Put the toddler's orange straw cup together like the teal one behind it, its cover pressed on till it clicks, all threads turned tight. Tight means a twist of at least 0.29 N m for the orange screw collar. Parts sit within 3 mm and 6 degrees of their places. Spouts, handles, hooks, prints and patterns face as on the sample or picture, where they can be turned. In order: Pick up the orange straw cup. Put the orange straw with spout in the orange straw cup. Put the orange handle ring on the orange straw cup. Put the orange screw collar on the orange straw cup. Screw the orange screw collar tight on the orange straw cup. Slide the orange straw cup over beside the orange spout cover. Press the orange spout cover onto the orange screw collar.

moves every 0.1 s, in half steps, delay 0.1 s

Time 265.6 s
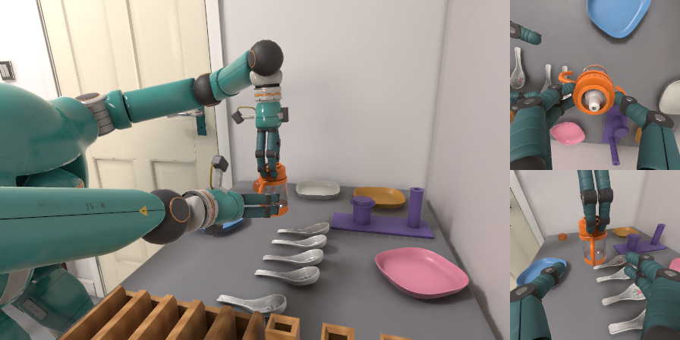C516 R496554393546525585588498453088t500447646i512551646m488552647e426515286 L506547417501600499526501597052t500535645i512465646m488465646e465504480

B499498504
B499497507
B499496509
B499495512
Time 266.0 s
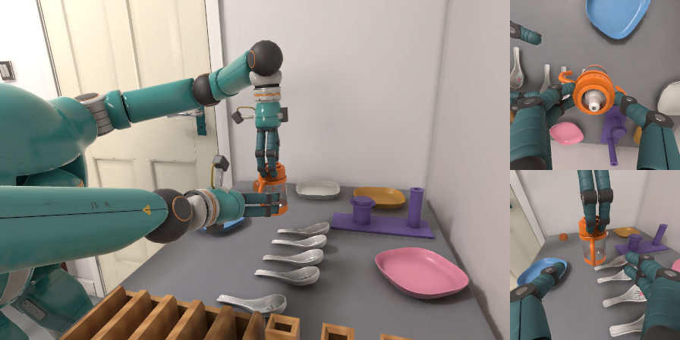C516 R495554394545525586589498454088t500447646i512551646m488552647e428515287 L506547419501600499524501597052t500535645i512465646m488465646e464504481

B499494513
B499494515
B498494516
B498493516
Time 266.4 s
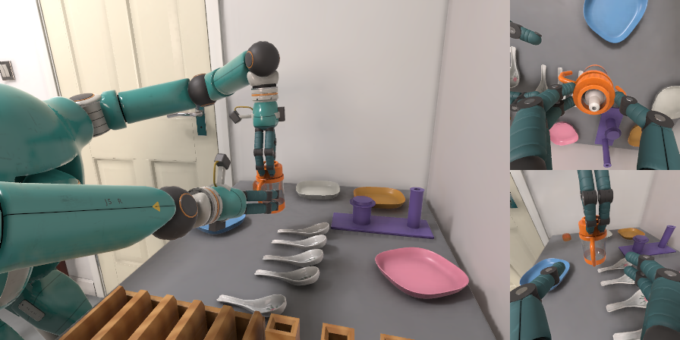C516 R495554398541525588591498458088t500447646i512551646m488552647e432515287 L504547423501600499520501598052t500535645i512465646m488465646e459504483

B498493516
B499493516
B499493516
B499494515
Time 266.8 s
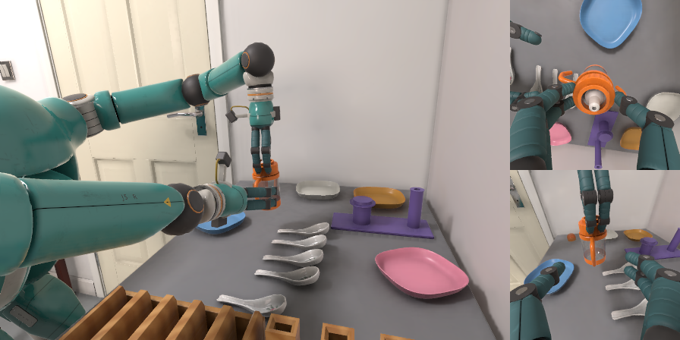C516 R494554401537525589592498462088t500447646i512551646m488552647e436515288 L502547426501600499516501599052t500535645i512465646m488465646e455504484

B499495513
B499496510
B499496508
B499497506
